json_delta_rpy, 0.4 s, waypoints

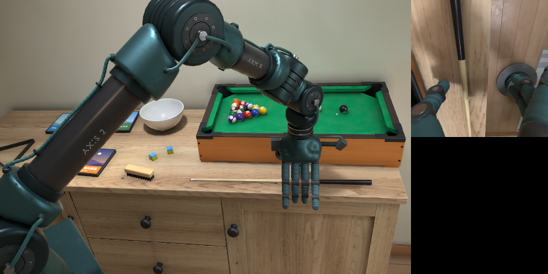R 675 -17 28, -2 -2 -100, -69 -72 3, 101, tips 0 -60 145, 35 100 131, 12 59 147, -12 58 147, -35 100 131. Camera 77 -590 727, 42 72 -55, 82 -57 -11

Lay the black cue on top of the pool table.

{"arm": {"position": {"x": 3.3, "y": 2.1, "z": -0.2}, "rotation": {"roll": 4.0, "pitch": -4.1, "yaw": -0.6}, "grip": 0.66, "thumb": {"thumb_x": 0.0, "thumb_y": 10.3, "thumb_z": 0.0}, "index": {"index_x": 0.0, "index_y": 2.6, "index_z": -2.4}, "middle": {"middle_x": 0.0, "middle_y": -9.5, "middle_z": 0.0}, "ring": {"ring_x": 0.0, "ring_y": -9.3, "ring_z": 0.0}, "little": {"little_x": 0.0, "little_y": 2.6, "little_z": -2.4}}}
